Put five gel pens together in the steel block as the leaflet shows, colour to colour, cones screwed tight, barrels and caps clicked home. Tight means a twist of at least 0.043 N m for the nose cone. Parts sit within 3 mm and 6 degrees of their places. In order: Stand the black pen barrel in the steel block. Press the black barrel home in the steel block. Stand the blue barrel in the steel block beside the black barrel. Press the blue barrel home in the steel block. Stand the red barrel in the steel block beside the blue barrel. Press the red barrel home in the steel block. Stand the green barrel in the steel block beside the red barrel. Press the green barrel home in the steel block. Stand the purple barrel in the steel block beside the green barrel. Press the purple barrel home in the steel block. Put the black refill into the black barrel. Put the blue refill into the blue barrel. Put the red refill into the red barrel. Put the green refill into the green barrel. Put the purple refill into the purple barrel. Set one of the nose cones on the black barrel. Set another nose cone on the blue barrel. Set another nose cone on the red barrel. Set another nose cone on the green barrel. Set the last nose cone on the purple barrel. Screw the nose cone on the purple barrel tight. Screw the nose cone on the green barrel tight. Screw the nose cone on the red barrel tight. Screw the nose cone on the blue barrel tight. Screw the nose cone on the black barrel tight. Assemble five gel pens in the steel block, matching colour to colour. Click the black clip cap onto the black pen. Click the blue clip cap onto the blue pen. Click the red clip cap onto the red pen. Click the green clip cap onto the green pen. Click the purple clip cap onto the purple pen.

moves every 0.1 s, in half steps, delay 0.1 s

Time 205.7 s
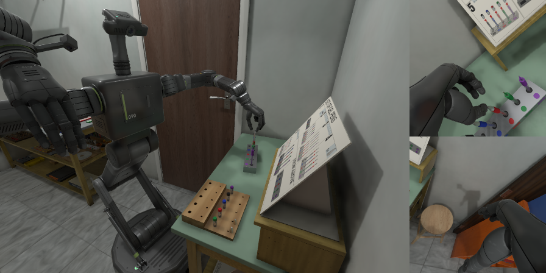C525 R430542336500600500579500439096t515488623i521606624m504606625r487607622l472604602e348539342 L562597476502600498413503550015t515468624i524438626m507438626r490460566l478461559e510544561

L460486393501482498500e566450408
L460502393502482501500
L460508393500480500500
L460518393500480500500
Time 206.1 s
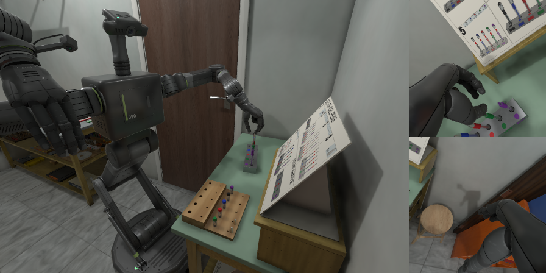C525 R431542335500600500579500439096t515488623i521606624m504606625r487607622l472604602e348539342 L555595455503600499408503539015t515468624i524438626m507438626r490460566l478461559e523535541

L459522395500482500500e545480369
L461526395499482502500e534484365
L460528397500482500500e524492363
Re500500500 L459532399500480500500e513504363
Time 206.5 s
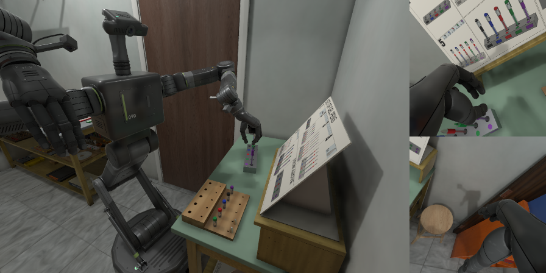C525 R431542335500600500579500439096t515488623i521606624m504606625r487607622l472604602e348539342 L548599437503600499404503528015t515468624i524438626m507438626r490460566l478461559e530532521

L461532400498482499500e504512363
L461534400498482499500e493516370
L460536402500482500500
L460538402500482500500
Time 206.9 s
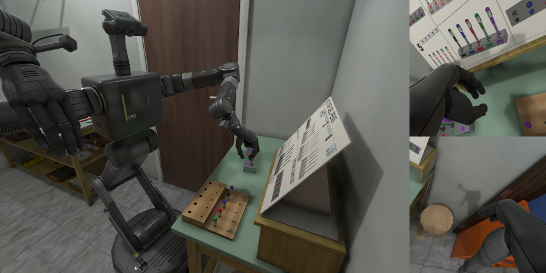C525 R431542335500600500579500439096t515488623i521606624m504606625r487607622l472604602e348539342 L540606416503600500401503515015t515468624i524438626m507438626r490460566l478461559e531534494

L462542402498480499500
L463542405498480499500e456540385
L463544405498482499500e447542387
L461546406500482500500e436546392
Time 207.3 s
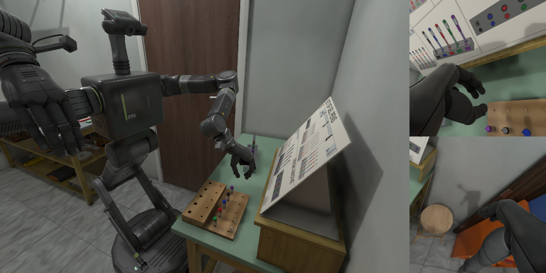C525 R431542335500600500579500439096t515488623i521606624m504606625r487607622l472604602e348539342 L532615393503600500400503500015t515468624i524438626m507438626r490460566l478461559e522544464

L464546409498482499500
L469546423498484499500e429566419
L476548438498488499500e434574439
L488546467498492499500e455568467
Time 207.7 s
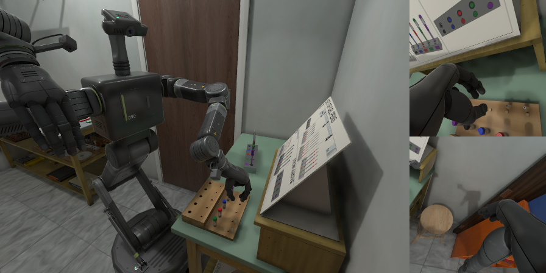C525 R431542335500600500579500439096t515488623i521606624m504606625r487607622l472604602e348539342 L525625376503600501401503488015t515468624i524438626m507438626r490460566l478461559e508556447

L496538490e477552488
L503520503
hold
hold
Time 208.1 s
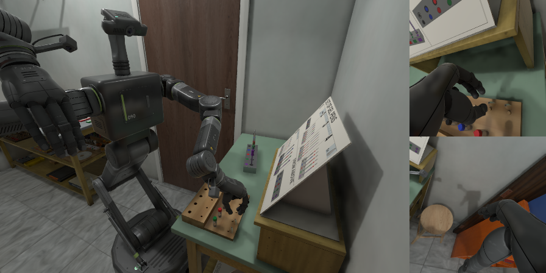C525 R431542335500600500579500439096t515488623i521606624m504606625r487607622l472604602e348539342 L524631373503600500401503486015t515468624i524438626m507438626r490460566l478461559e506563445

hold
hold
hold
hold
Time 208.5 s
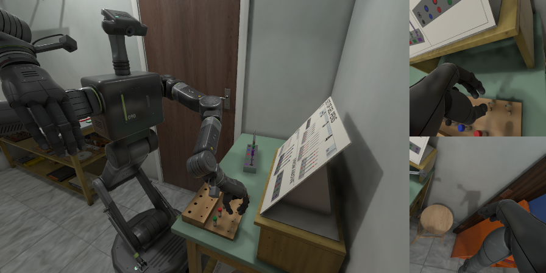C525 R431542335500600500579500439096t515488623i521606624m504606625r487607622l472604602e348539342 L524631373503600500401503486015t515468624i524438626m507438626r490460566l478461559e506563445

hold
hold
L498498504
L500496506
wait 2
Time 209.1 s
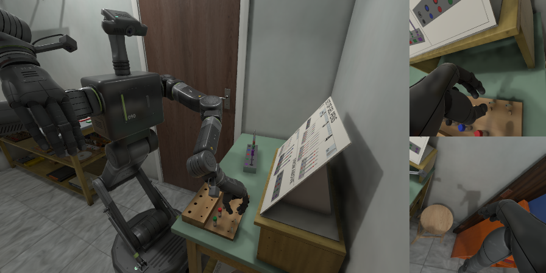C525 R431542335500600500579500439096t515488623i521606624m504606625r487607622l472604602e348539342 L524631373503600500401503486015t515468624i524438626m507438626r490460566l478461559e506563446

L499498502
hold
L499502502
L499520502e492524499
L499538502e486542498
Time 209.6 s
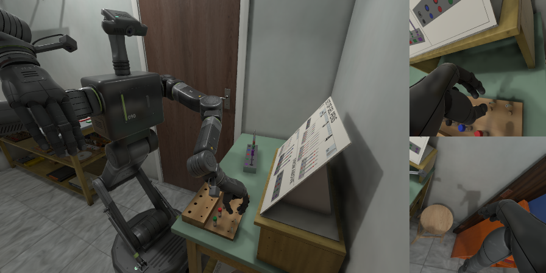C525 R431542335500600500579500439096t515488623i521606624m504606625r487607622l472604602e348539342 L524632373503600500401503486015t515468624i524438626m507438626r490460566l478461559e506563446

L498550504e481552499
L500548504e480550501
L500540504e483538500
L499528502e484526498
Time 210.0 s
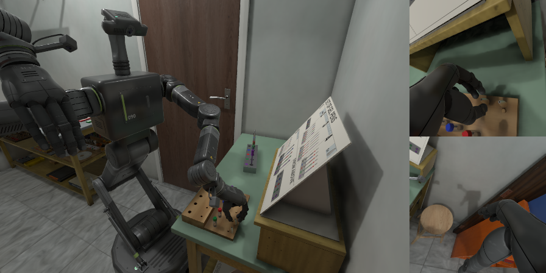C525 R431542335500600500579500439096t515488623i521606624m504606625r487607622l472604602e348539342 L524642373503600500401503486015t515468624i524438626m507438626r490460566l478461559e503572446

L499514502
hold
hold
hold
Lt500497501i500504500m500504500
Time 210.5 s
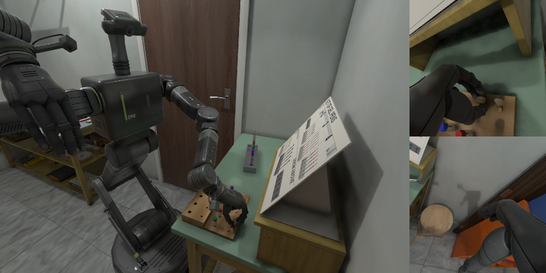C525 R431542335500600500579500439096t515488623i521606624m504606625r487607622l472604602e348539342 L524644373503600500401503486015t515468624i524438626m507438626r490460566l478461559e502575446

Lt500496501i500506500m500506500
Lt500495500i500506500m500506500
Lt500493499i500506499m500506499
Lt500492499i500506499m500506499
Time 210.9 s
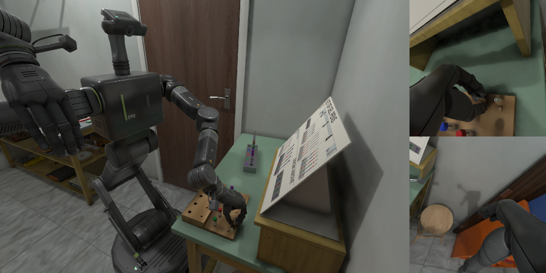C525 R430542335500600500579500439096t515488623i521606624m504606625r487607622l472604602e348539342 L524644373503600500401503486006t515465625i524444626m507445626r490460566l478461559e502575446

Lt501497499i500502500m500501500
Lt501494498i499501499m499501499r500500498l501500499
Lr500500497l501500498
Lt501492498i499503499m500504499r500500497
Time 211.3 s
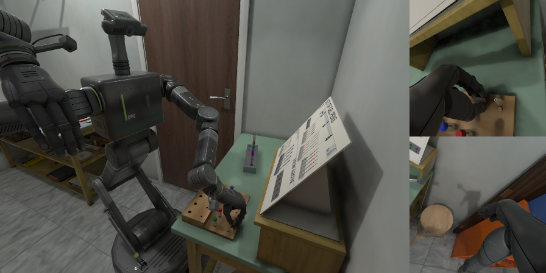C525 R430542335500600500579500439096t515488623i521606624m504606625r487607622l472604602e348539342 L524644373503600500401503486004t515464625i524445625m506445625r490460565l479461558e502575446

Lr500500497l500500498
L501498503
L501486503
L503470508500498500500
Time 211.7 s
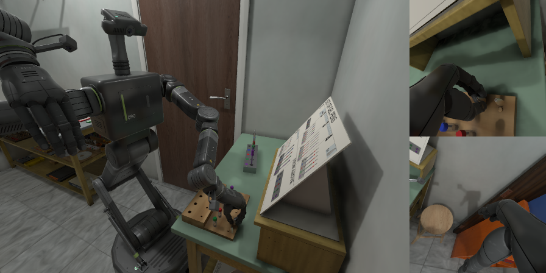C525 R431542335500600500579500439096t515488623i521606624m504606625r487607622l472604602e348539342 L524644373503600500401503486003t515464625i524445626m507447626r490460562l479461556e502575446

L509450525500492500500i499504499m499502499r500499499l500499499
L519438549500484500500
L528436574500478500500
L536440592500474500500
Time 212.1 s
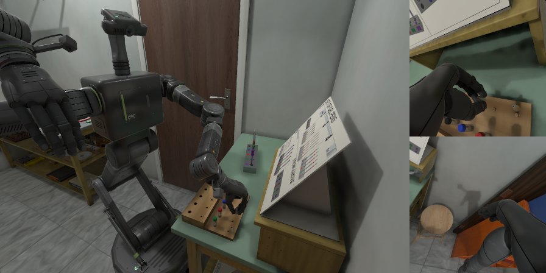C525 R431542335500600501579500439096t515488623i521606624m504606625r487607622l472604602e348539342 L526634379503600500402503479002t515463625i524445626m506447626r490459561l478460555e507571450

L540446603502472501500
L541450605502472501500
L541452605502472501500e551474575
L540454607500472500500t499494498i499505498e551450575
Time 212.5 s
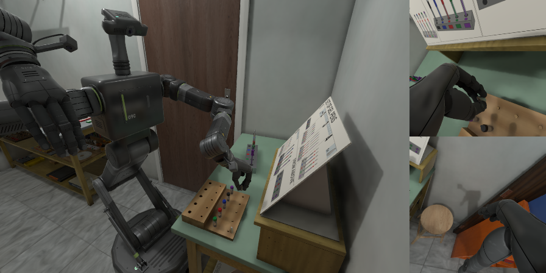C525 R431542335500600500579500439096t515488623i521606624m504606625r487607622l472604602e348539342 L534624399503600501408503461002t515463625i524445626m506447626r490459561l478460555e519569464

L540456607500472500500e548430574
L542458610502472501500e541420575
L542460608501472503500e532418576
L544462609501472503500e524418574
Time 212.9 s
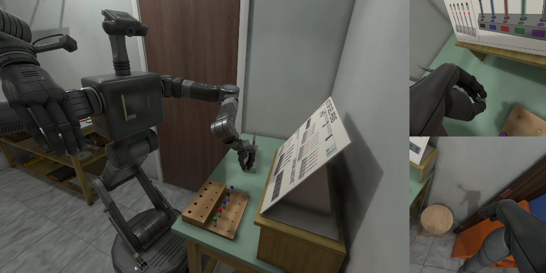C525 R431542335500600501579500439096t515488623i521606624m504606625r487607622l472604602e348539342 L542616420503600501417503445002t514463625i524447625m506446626r490459561l478460555e529557480

L542464610502472501500e515418573
L543464612502470501500e509428577
L542464610502472501500e505450582
L543468611501472503500e502470591
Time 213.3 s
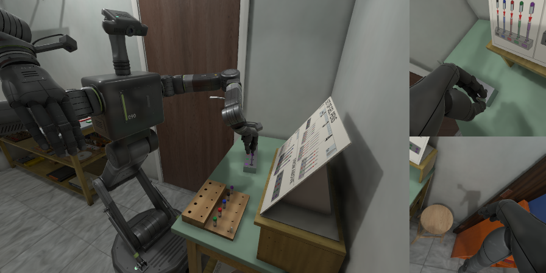C525 R431542335500600500579500439096t515488623i521606624m504606625r487607622l472604602e348539342 L550609441503600502429503429002t514463625i524447625m506446626r490459561l478460555e532541495

L542470610500472500500e498484590
L542474608500472500500e494488584
L537486599502476501500t502494499i499503499m500503498e492502579
L532496580500480500500e492504557
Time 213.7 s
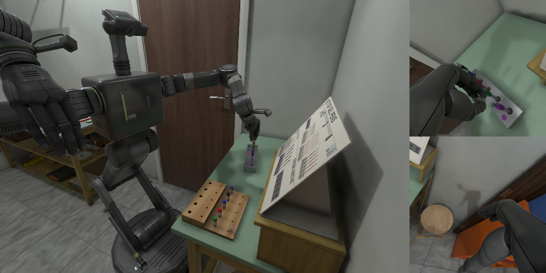C525 R431542335500600500579500439096t515488623i521606624m504606625r487607622l472604602e348539342 L558604463502600502444503417002t514463625i524447625m506446626r490459561l478460555e532537513

L520516547
L508526518
L499522502502500501500
hold
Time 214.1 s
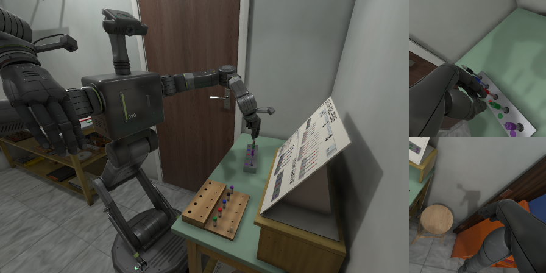C525 R431542335500600500579500439096t515488623i521606624m504606625r487607622l472604602e348539342 L562607471501600502449502414002t515464625i524446626m506447625r490459561l478460555e531538521

hold
hold
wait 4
L501500498
hold
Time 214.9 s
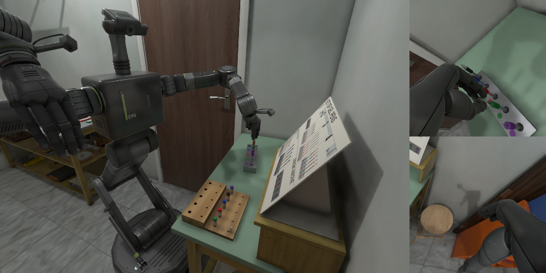C525 R431542335500600500579500439096t515488623i521606624m504606625r487607622l472604602e348539342 L561607471501600503449503414002t515464625i524446626m506447625r490459561l478460555e531539521

Lt500494498m500501500
L499498502
hold
L499500502t500492498i499505499m500503499
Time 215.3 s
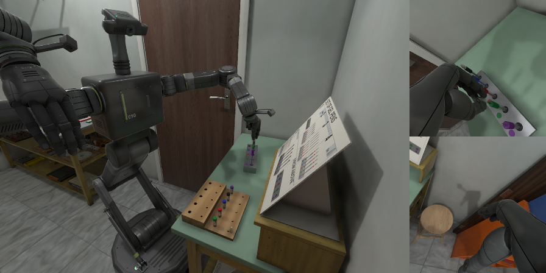C525 R431542335500600500579500439096t515488623i521606624m504606625r487607622l472604602e348539342 L562607471501600503449503414002t514463625i524446626m506446626r490459561l478460555e531539521

L498506504t500491497i498505498m500504498r500499498l500500499
L500514504l500500498
L500520504r500499498
L501522503t502492498r500499498l500499498
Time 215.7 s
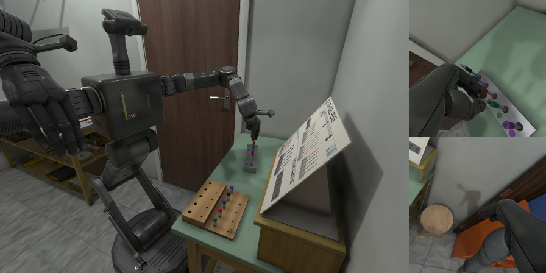C525 R431542335500600500579500439096t515488623i521606624m504606625r487607622l472604602e348539342 L561609471501600503449503414001t513463625i524446626m506447626r490458559l478460554e531539521

L500524500i499506498
L500522500
L499518502
L499514502500508500500
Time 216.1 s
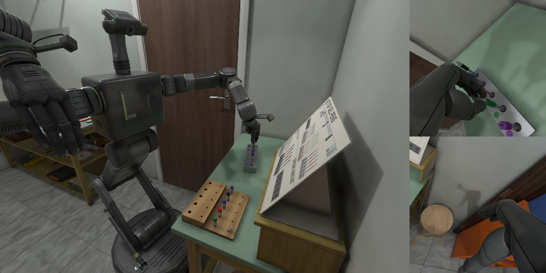C525 R431542335500600500579500439096t515488623i521606624m504606625r487607622l472604602e348539342 L562614471501600503449503414001t514463625i524446626m506447625r490457558l478459552e531541520

L499508502500542500500
L499502502498578499500e486490555
L498500504498598499500
L498500504500602500500
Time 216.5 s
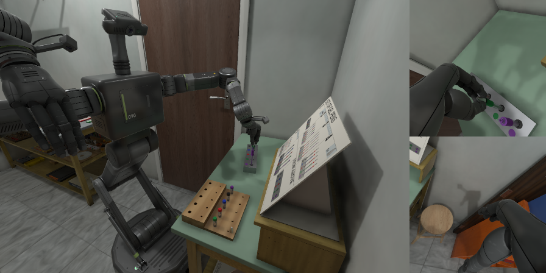C525 R431542335500600500579500439096t515488623i521606624m504606625r487607622l472604602e348539342 L562615471502600502429503430001t514463625i524446626m506447625r490457558l478459552e530541525

L498500504500602500500
L499500502500602500500
L499500502498602499500
L501502503498600499500
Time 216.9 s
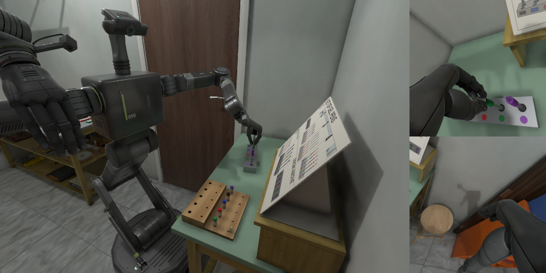C525 R431542335500600500579500439096t515488623i521606624m504606625r487607622l472604602e348539342 L561615471502600501400503492001t514463625i524446626m506447625r490457558l478459552e523542543

L501502503498596499500
L501502503500588500500
L502500501498562499500
L502500501498530499500
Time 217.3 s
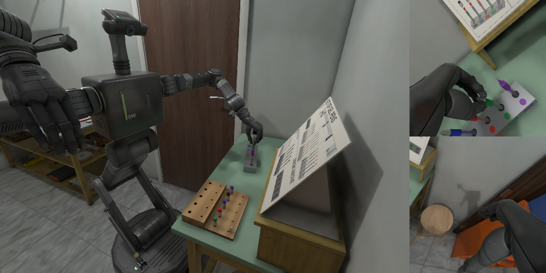C525 R430542335500600500579500439096t515488623i521606624m504606625r487607622l472604602e348539342 L561616471502600499416503554001t514463625i524446626m506447625r490457558l478459552e514545556

hold
hold
Lt500492498m500502500
Lt500496499i499503499m500501500
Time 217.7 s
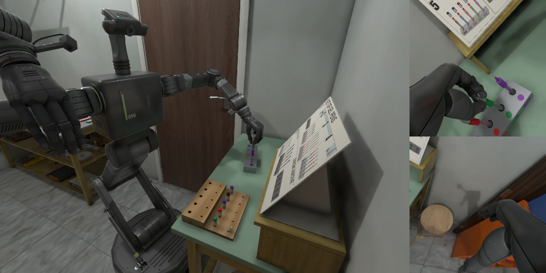C525 R430542335500600500579500439096t515488623i521606624m504606625r487607622l472604602e348539342 L561615471503600498424503565001t514463625i524446626m506448625r490457558l478459552e513545558

Lt500501500i500499500m500500499
Lm500499499
Lt500502500i500498500m500498500
Lt500502500i500498500m500497500
Lt500504500i500496500m500496500
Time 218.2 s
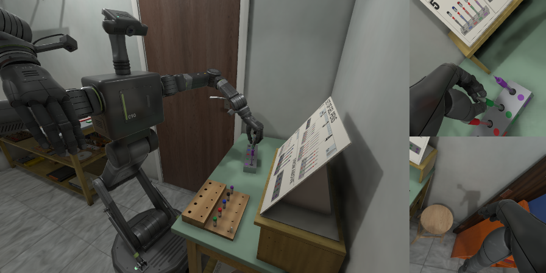C525 R431542335500600500579500439096t515488623i521606624m504606625r487607622l472604602e348539342 L562616471503600498424503565005t514465625i524444626m506446625r490457558l478459552e513545558

Lt501504499i500493499m500492500r500502503l500500502
Li499495499r500502504l501503503
Lt501501500r500501503l500501503
Lm500499500r500500502
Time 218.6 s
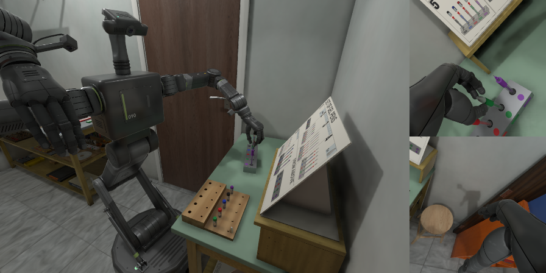C525 R431542335500600500579500439096t515488623i521606624m504606625r487607622l472604602e348539342 L562616471503600498424503565016t515469624i524438625m506438625r490459561l478460555e513545558

L501490498r500500502l500500502
L501480498
L500466500r500500502
L500454500r500500502l500500502
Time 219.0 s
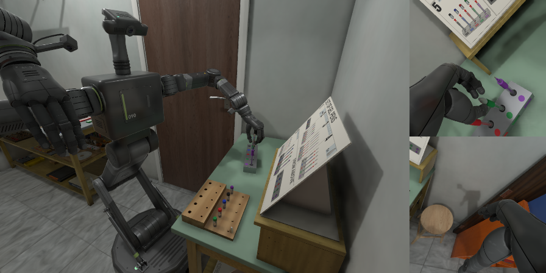C525 R431542335500600500579500439096t515488623i521606624m504606625r487607622l472604602e348539342 L562613471502600498424503565017t515469625i523437625m506438625r490459563l478461557e513545558

L498440495499504502500
L493430486499512502500r500500502
L478430463499516502500l501500501
L463440437499520502500
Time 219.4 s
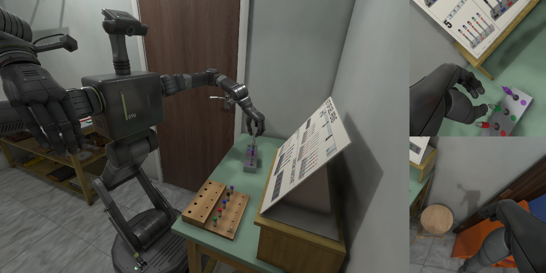C525 R431542335500600500579500439096t515488623i521606624m504606625r487607622l472604602e348539342 L561601470502600497427503568017t515469625i523437625m506438625r490459565l478460559e511544560

L450460415499522502500e534472453
L446482405499522502500e540466439
L446500400498520504500
L449512402498520504500
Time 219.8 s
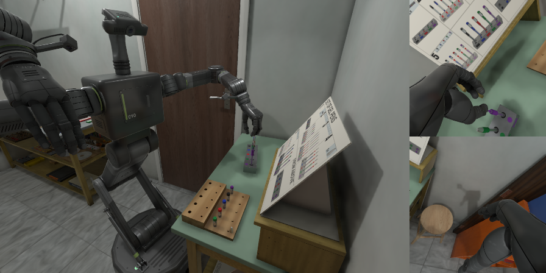C525 R431542335500600500579500439096t515488623i521606624m504606625r487607622l472604602e348539342 L551595453500600497438503578017t515469625i523437625m506438625r490459566l479461559e517539552

L451518402498522504500
L454524401499522502500
L456528402499520502500
L458532401499520502500e530494404
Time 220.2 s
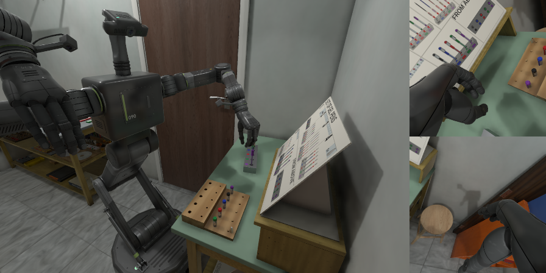C525 R431542335500600500579500439096t515488623i521606624m504606625r487607622l472604602e348539342 L541599433498600497450502587017t515469625i523437625m506438625r490459566l479461559e526536535

L462532402497522503500e525500402
L465534401497522503500e519508402
L467538402497522501500e514518398
L467540402497520501500e507518397
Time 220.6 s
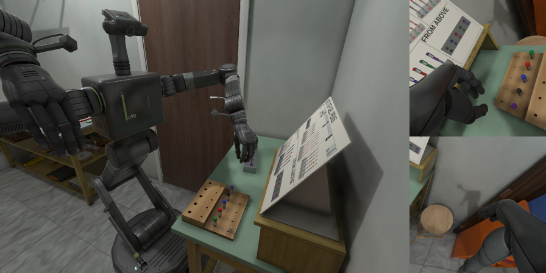C525 R431542335500600500579500439096t515488623i521606624m504606625r487607622l472604602e348539342 L534606413495600497463501593017t515469625i523437625m506438625r490459566l479461559e531536516

L471540402497520501500
L473540402497520503500
L475542403497522503500
L477544404497522501500
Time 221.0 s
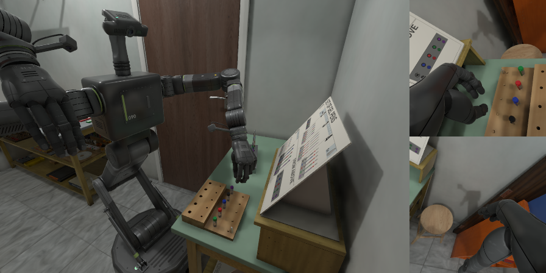C525 R431542335500600500579500439096t515488623i521606624m504606625r487607622l472604602e348539342 L528614392493600497477502597017t515469625i523437625m506438625r490459566l479461559e532541495

L479546403497522501500
L480546406497520501500
L485548416497518501500
L488548428497516501500
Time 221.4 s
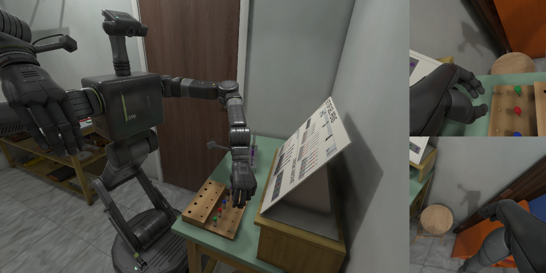C525 R431542335500600500579500439096t515488623i521606624m504606625r487607622l472604602e348539342 L523624373491600497492502600017t515469625i523437625m506438625r490459566l479461559e527552475

L493546454497512501500e464550446
L497540481
L502526501
hold
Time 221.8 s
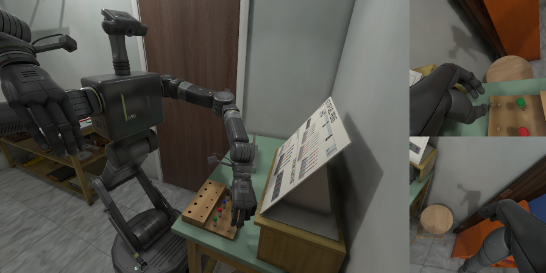C525 R431542335500600500579500439096t515488623i521606624m504606625r487607622l472604602e348539342 L522633364490599497499503600017t515469625i523437625m506438625r490459566l479461559e521562464

hold
hold
hold
hold
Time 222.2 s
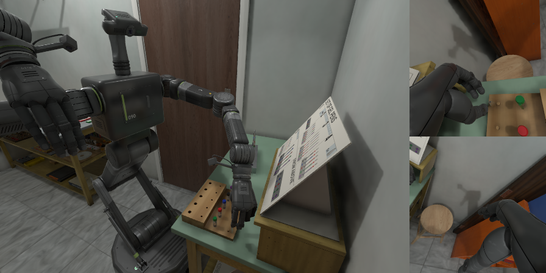C525 R431542335500600500579500439096t515488623i521606624m504606625r487607622l472604602e348539342 L522634364490599497498503600017t515469625i523437625m506438625r490459566l479461559e521563464

hold
L500496504
hold
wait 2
L492504503
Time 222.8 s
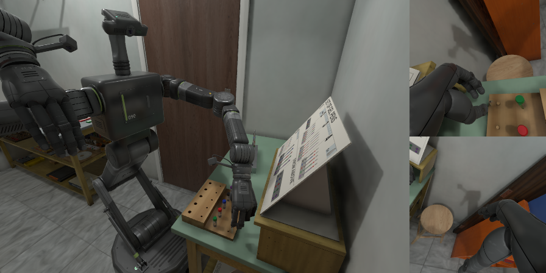C525 R431542335500600500579500439096t515488623i521606624m504606625r487607622l472604602e348539342 L522634365490599497498503600017t515469625i523437625m506438625r490459566l479461559e521563464

L485512505
L487522505
L495528502
L499532502
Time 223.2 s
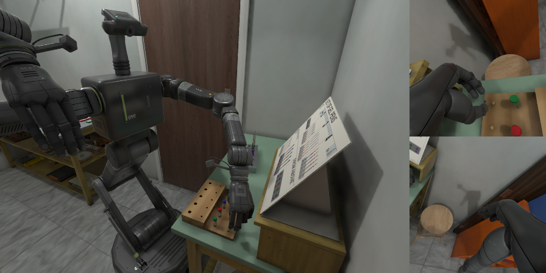C525 R431542335500600500579500439096t515488623i521606624m504606625r487607622l472604602e348539342 L520637365490599497498503600017t515469625i523437625m506438625r490459566l479461559e520564464

L499532502500500500500
L501528503
L501520503
hold
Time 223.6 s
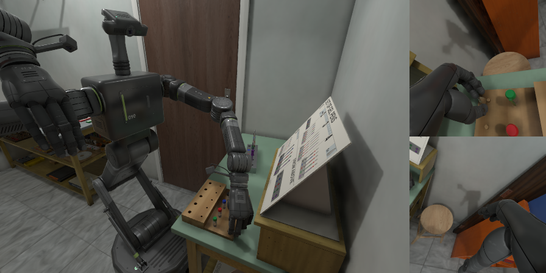C525 R431542335500600500579500439096t515488623i521606624m504606625r487607622l472604602e348539342 L520643365490599497499503600017t515469625i523437625m506438625r490459566l479461559e518569463

L499502502
Lt500499499
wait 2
Lt500495500i500503500m500504500
Lt500496500
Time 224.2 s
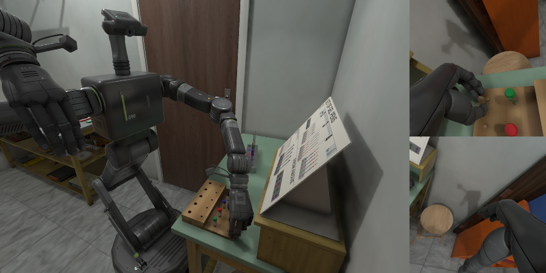C525 R431542335500600500579500439096t515488623i521606624m504606625r487607622l472604602e348539342 L520644365490599497498503600015t515469624i523438625m506438625r490459566l479461559e518570463

Lt500496500i500503500m500504500
Lt500495500i500503500m500505500
Li500503500
Lt500495500i500504500m500505500
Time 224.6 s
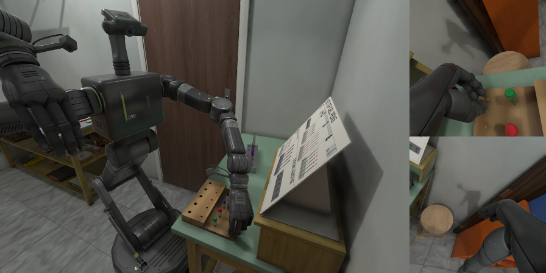C525 R431542335500600500579500439096t515488623i521606624m504606625r487607622l472604602e348539342 L520644365490599497498503600007t515464625i523442625m506443625r490459566l479461559e518570463

Lt499500500i500504500m500505500
Lt500497499i500499500m500501500
Lt500494498i500500499m500500499r500500498l500500499
Lr500500497l500500498
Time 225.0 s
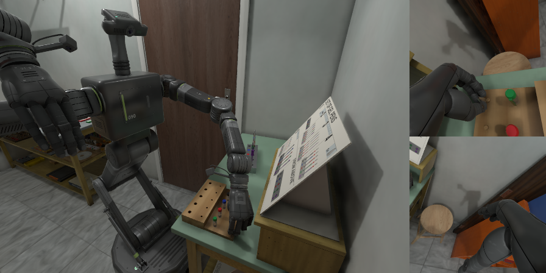C525 R431542335500600500579500439096t515488623i521606624m504606625r487607622l472604602e348539342 L520644365490599497499503600004t515463625i524442625m506446625r490459565l479461559e518570463

Li500503499m500502499l500500497
Lr499500497
L498492504l500499498
L498478504t501496499
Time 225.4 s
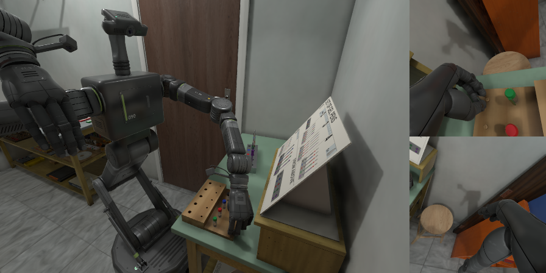C525 R431542335500600500579500439096t515488623i521606624m504606625r487607622l472604602e348539342 L520644365490599497499503600003t515462624i524443625m506446625r490459562l479460556e518570463

L505462513500490500500e520458510
L513456531500472500500
L519458549500458500500e537424541
L519462560500452500500e535450553
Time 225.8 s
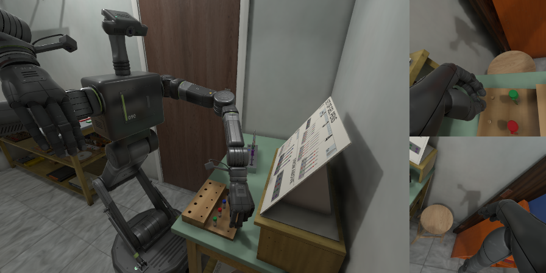C525 R431542335500600501579500439096t515488623i521606624m504606625r487607622l472604602e348539342 L522638368491599496487503599002t515462624i524443625m506446625r490459561l478460555e522562466

L521464565499448502500e532482569
L526462569499446502500e528498570
L533460578500436500500
L537456589500428500500
